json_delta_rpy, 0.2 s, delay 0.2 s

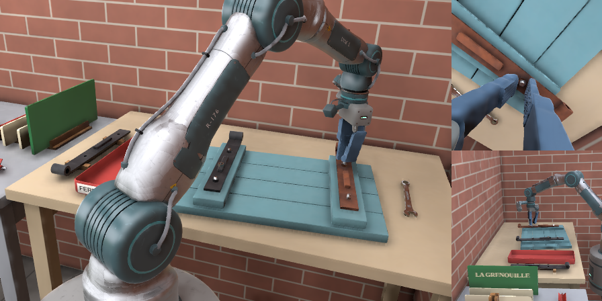R 587 -315 72, 0 0 -100, 89 46 0, 16. Base. Camera -460 -280 518, 88 23 -41, 27 -96 4

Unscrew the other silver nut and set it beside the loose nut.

{"arm": {"position": {"x": -0.9, "y": -3.1, "z": -0.1}, "rotation": {"roll": -2.1, "pitch": -5.5, "yaw": -19.3}}}
